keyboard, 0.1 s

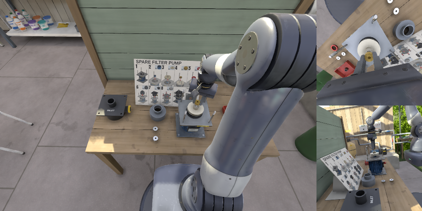R 195 560 430, 0 100 0, -93 0 37, 23. Base. Camera 799, 0 81 59, 100 0 0

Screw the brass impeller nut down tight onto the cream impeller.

> f1 x23
